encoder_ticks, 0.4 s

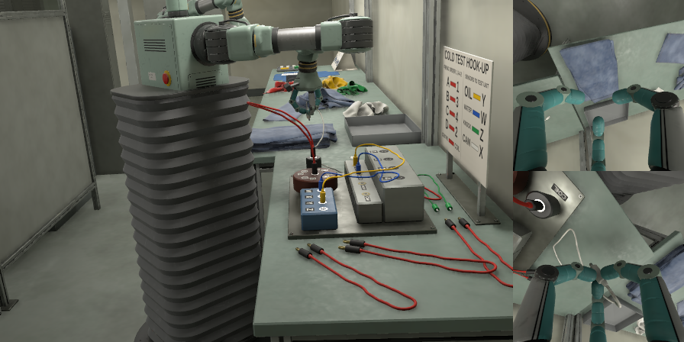R joints 92 55 -99 137 108 -89 45, 367 -191 199, 8 15 -98, 42 89 17, 10, tips 0 -12 130, 12 5 132, -12 5 132. L joints 107 56 -85 115 134 -121 -10, 476 293 371, 26 4 -97, 33 94 13, 44, tips 0 30 133, 26 -15 132, -26 -15 133. Torso joints 455. Base. Camera -799 -1539 561, 55 78 -29, 80 -59 -8
3095,2669,923,3602,3278,1035,2555,10,0,-12,130,12,5,132,-12,5,132,3267,2690,1082,3361,3573,674,1934,44,0,30,133,26,-15,132,-26,-15,133,455,0,0,2048

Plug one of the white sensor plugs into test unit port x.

3095,2668,923,3601,3278,1035,2556,0,0,-12,131,-4,3,121,4,2,121,3267,2690,1082,3361,3573,674,1934,44,0,31,133,26,-15,132,-26,-15,132,455,0,0,2047
